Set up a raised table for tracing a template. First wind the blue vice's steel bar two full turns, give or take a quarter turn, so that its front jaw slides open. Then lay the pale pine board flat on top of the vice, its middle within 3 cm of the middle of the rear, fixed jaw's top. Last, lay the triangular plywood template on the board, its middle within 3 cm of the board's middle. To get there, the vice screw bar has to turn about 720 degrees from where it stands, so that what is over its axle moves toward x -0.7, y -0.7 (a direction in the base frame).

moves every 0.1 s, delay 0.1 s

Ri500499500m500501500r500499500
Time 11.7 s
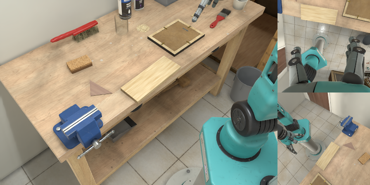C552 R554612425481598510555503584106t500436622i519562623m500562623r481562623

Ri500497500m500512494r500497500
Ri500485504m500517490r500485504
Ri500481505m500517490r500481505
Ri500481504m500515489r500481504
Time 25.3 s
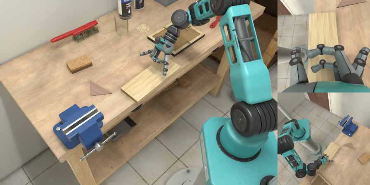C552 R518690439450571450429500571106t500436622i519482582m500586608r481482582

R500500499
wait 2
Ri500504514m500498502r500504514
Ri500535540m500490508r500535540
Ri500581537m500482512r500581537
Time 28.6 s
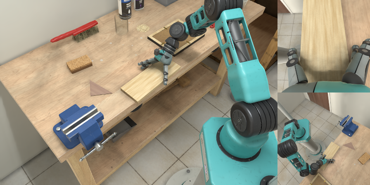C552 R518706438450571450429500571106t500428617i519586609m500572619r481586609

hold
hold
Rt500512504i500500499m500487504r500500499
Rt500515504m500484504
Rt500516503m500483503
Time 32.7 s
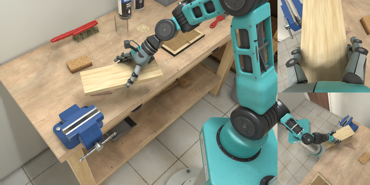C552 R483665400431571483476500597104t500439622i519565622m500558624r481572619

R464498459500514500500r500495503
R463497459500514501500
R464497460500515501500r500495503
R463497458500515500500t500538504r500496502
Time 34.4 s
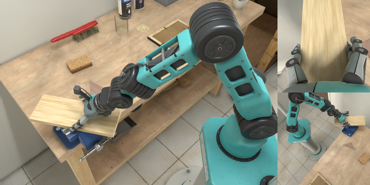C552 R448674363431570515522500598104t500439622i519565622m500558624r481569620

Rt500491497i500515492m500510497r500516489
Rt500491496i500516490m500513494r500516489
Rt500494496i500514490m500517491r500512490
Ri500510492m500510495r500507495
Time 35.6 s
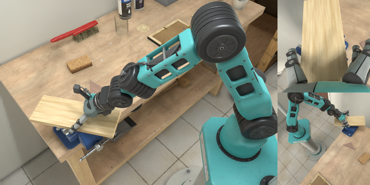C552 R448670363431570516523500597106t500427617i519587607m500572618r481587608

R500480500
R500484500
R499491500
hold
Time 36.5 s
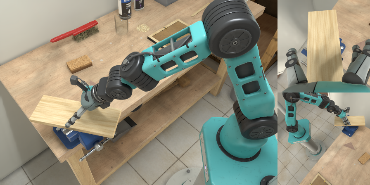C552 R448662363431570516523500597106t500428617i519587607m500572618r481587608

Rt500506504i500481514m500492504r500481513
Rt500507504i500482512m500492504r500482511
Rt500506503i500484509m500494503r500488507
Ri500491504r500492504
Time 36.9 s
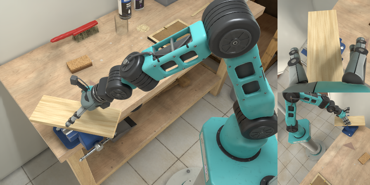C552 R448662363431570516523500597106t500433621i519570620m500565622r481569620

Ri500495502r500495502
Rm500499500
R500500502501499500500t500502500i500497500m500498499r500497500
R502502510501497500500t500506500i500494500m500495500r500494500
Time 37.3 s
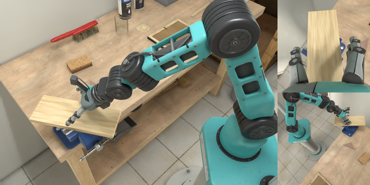C552 R448662363431570516523500597106t500436622i519563623m500562623r481563623

R505503520502495500500t500509500i500492500m500492500r500492500
R507504529503492499500t500510500i500490500m500491500r500490500
R507506536503490499500t500510500i500490500m500490500r500490500
R507510543504488499500t500509500i500489500m500490500r500489500
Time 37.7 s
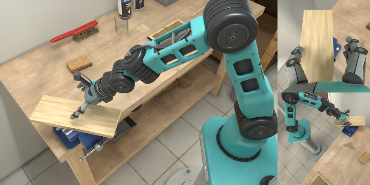C552 R450664372430570512514496599092t500445622i519552623m500552624r481552623

R506514547504487499500t500507500i500489500m500489500r500489500
R504517547504487500500t500506500i500489500m500489500r500489500
R502521547504486500500t500506500i500489500m500489500r500489500
R499524544505487500500t500507499i500490500m500490500r500490500
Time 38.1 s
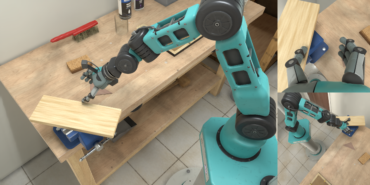C552 R452669389429571504497491600074t500453623i519541623m500541624r481541623

R496528543505487500500t500508499i500495500m500496500r500495500
R493531539504488500500t500509500i500496500m500496500r500496500
R492532536504489500500t500510500
R491532530503490500500t500505499i500495499m500495499r500495499
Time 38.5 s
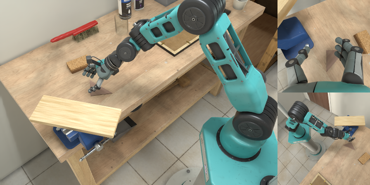C552 R451682409430571495477484596056t500462622i519532623m500533624r481532623

R490529525503492501500t500498500i500499500m500499500r500499500
R492523518502494501500t500499500
R494516512501496501500t500503500
R497509507501498500500t500511498i500496499m500495499r500496499
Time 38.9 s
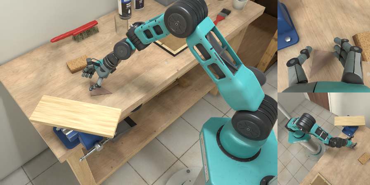C552 R447692418430571490467480592052t500464622i519530623m500531623r481530623

Rt500501500i500501500m500499500r500501500
Rt500501500i500501500r500501500
R500500500m500502500
R499501500
R495505501
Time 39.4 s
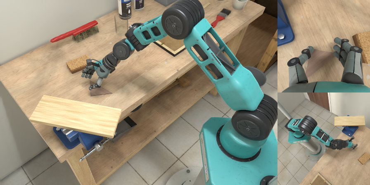C552 R447695420430571489465480591047t500468622i519530623m500530623r481530623

R491509501499501500500
R489513501
R490516501
R492516501
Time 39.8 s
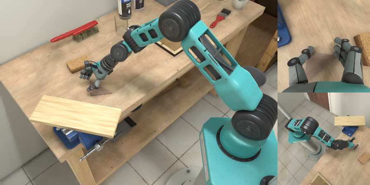C552 R444698420430571489466481592048t500468622i519530623m500531623r481530623

R496515501
R498512500
R500510500
R500505500
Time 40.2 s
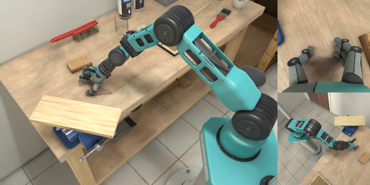C552 R441705420430570489466480592048t500468622i519530623m500531623r481530623

hold
hold
R506502502500498500500
R511501503500496500500
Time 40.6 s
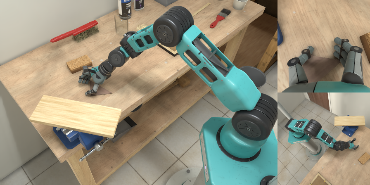C552 R441705420430570489466481592047t500468621i519530623m500531623r481531623

R514501504500493500500
R513501504501489500500t500499501
R512501505501488499500
R512501504500488499500
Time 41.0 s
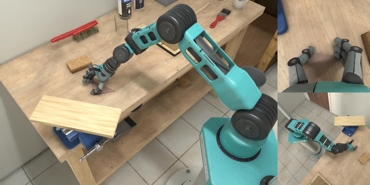C552 R447705422431570481455480587047t500469622i519530623m500531623r481531623

R510501503500490500500t500498500
R508500502500492500500
R503491501
R500482500t500498500
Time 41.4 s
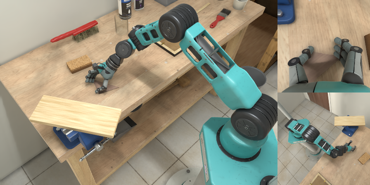C552 R450704423435571472444480580048t500468622i519530623m500531623r481531623

R498476499t500499500
R497478499t500501500
R498486499t500501500
hold
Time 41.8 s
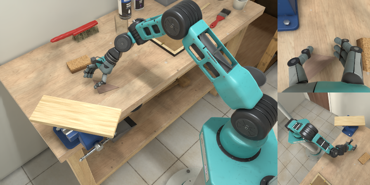C552 R449695422435571472444480580048t500467622i519530623m500531623r481531623

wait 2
Rt500498501i500503501m500502501r500503501
Rt500491502i500513501m500509502r500513501
Rt500479502i500537496m500521502r500535497
Rt500473500i500544490m500527500r500541492
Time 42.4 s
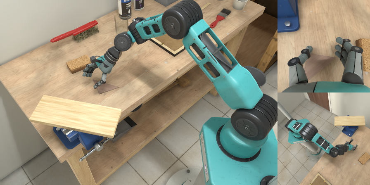C552 R449695422435571472444480580065t500460624i519545625m500540625r481545625

Rt500479499i500535489m500523498r500539485
Ri500519490r500521489
Rt500492497i500510493r500511493
Rt500495498i500508494r500505496
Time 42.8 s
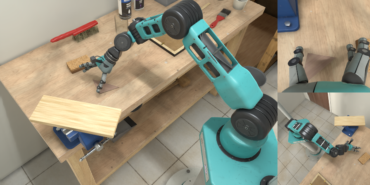C552 R449695422435571472444480580106t500440623i519580613m500562624r481582612

Ri500505496r500504497
R500500500502497500500t500502499i500503497m500497499
R501500500505493499500t500506500i500501499m500493500r500502498
R502500500509489499500t500510500m500491500
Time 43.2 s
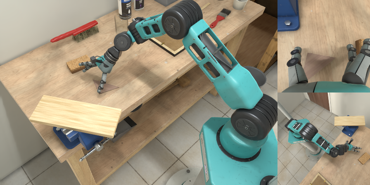C552 R450695422437572471440478577104t500440622i519585609m500559623r481585609

R503500500512485498500t500511500m500490500
R504499500514481498500t500509500m500490500
R504500500515478498500t500507499m500491499
R504500500516477497500t500506500m500496500
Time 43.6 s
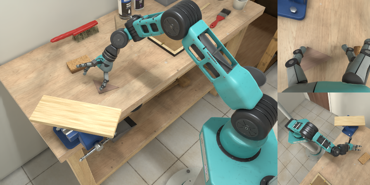C552 R451695422447579470422467552081t500451622i519586608m500546623r481586608

R504501499516477497500t500501500m500499500
R504500499515477497500t500504501i500498502m500486500r500499501
R504500500514477497500t500497500i500501500m500499500r500501500
R503501500514476497500t500501499
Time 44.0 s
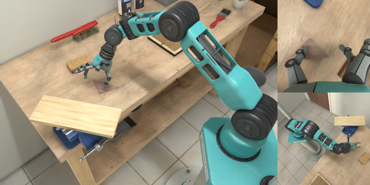C552 R453695422460588473408463515070t500453623i519586609m500539624r481586608

R503501500514475497500t500504500i500499500m500496500r500500501
R504501499513475497500t500502499i500500499m500502499r500499501
R504501499513475496500i500502498m500502500
R504501499512475496500r500501499
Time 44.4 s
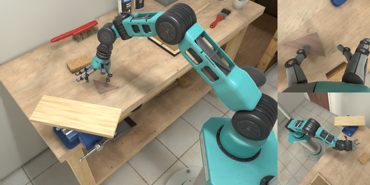C552 R455696422472593478408467479070t500455622i519583611m500540623r481586609

R504501499512474496500r500501499
R504502500511475495500
R504502499511475495500
R504502499511474495500
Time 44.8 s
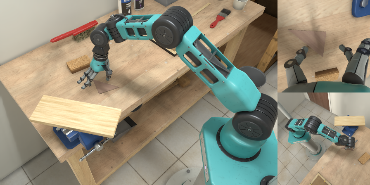C552 R457697422485598486421480442074t500455621i519585610m500543624r481585610

R504501499510474494500
R504502500509475494500
R503502499508478495500
R503501499507481495500r500502498
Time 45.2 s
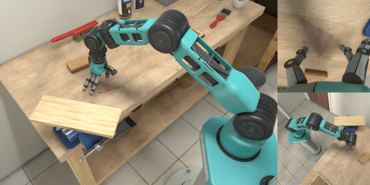C552 R459698422497600497450496413074t500455621i519585610m500543624r481585610

R502501499505485496500
R501501499503490498500
hold
hold
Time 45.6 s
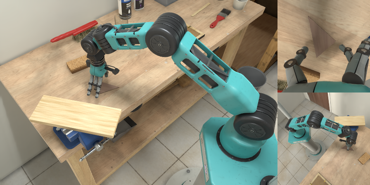C552 R460698422501600502464502407073t500455621i519585610m500543624r481585610

R500500500
hold
R500503500
R499508500500501499500
R499513499
R499516499501501500500
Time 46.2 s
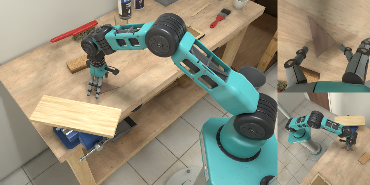C552 R460699422501600502463503407073t500455621i519585610m500543624r481585610

R500516500
R500513500
R500509500
hold
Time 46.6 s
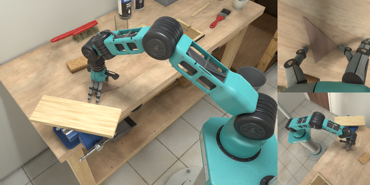C552 R459706422501600503463503407073t500455621i519585610m500543623r481585610

R500504500m500501500
hold
hold
R499504500t500504497i500501499m500496496r500501499
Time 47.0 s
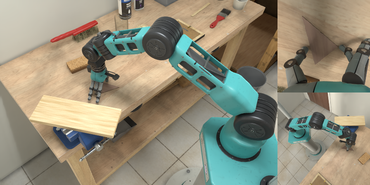C552 R459706422501600502463503407073t500455621i519585610m500543623r481585610

R499506500t500505495m500494494
R499506500t500505495m500494494
R500505500t500505494m500493495r500502498
R500505500t500504494i500502498m500493494
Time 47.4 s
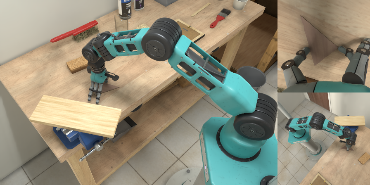C552 R459708422501600503463503407063t500461616i519584610m500538616r481584610

Rt500503497m500495496
R501503500t500505502i500501499m500490500r500501499
R501502500t500505502i500499500m500490500r500499500
R500500500t500506501i500499501m500489499r500499501
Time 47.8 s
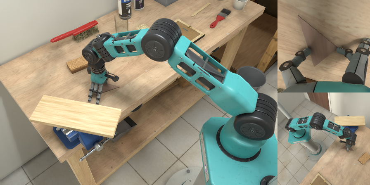C552 R459708422501600503462503407056t500463614i519583611m500534613r481583611

R500499500t500507499i500499501m500488497r500499501
R501497500t500509498m500487496
R501495500t500510498i500499501m500486496r500499500
R500492500t500511497m500485495r500499501
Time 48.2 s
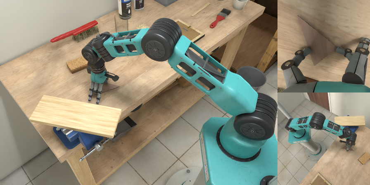C552 R459707422501600503463503407057t500462615i519581613m500534613r481581613

R499490500t500512497i500498501r500498501
R500486500t500513497i500498501m500484495r500496503
R500484500t500514497i500499501m500483495r500497502
R500489500t500515496i500496503m500482494r500496503
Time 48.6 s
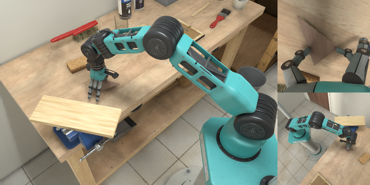C552 R459702422501600503463503407057t500462615i519579614m500534613r481578615

R500496500t500516496i500495503m500481494
Ri500498502m500480493r500497502
Rt500517495i500498501m500479493
R499499500t500518495i500497502m500478492
R499494495t500519495i500497502m500477492r500498501
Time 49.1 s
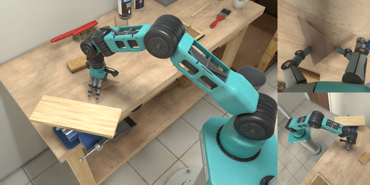C552 R459700422501600503463503407057t500462615i519576617m500534613r481574618

R498487490t500520494i500497502m500476491r500498501
R497480485499499500500
R496475482499498500500t500521493m500474490r500497502
R495469476500498500500
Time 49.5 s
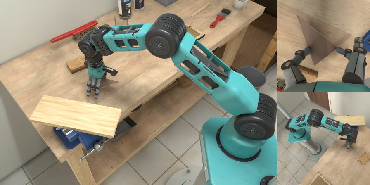C552 R458694417501600502463503407057t500462615i519572619m500534613r481572619

R494465472500498500500
R494463470499497500500
R494462468499497500500
R493464463499497500500
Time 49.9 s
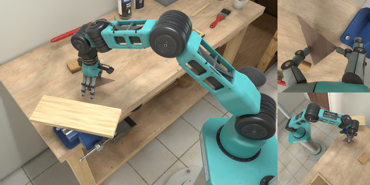C552 R456679405501600502467502406057t500462615i519572619m500534613r481570620

R492469460499497500500
R491476457499497500500
R490482453499497500500
R490490451499496500500
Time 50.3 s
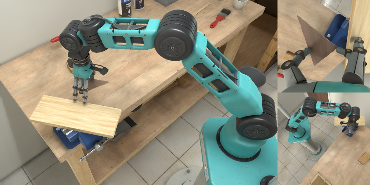C552 R452668390501600501471501404057t500462615i519572619m500534613r481570620

R490496451499496500500
R491501456499497500500
R493504462499498500500
R495511473500498500500
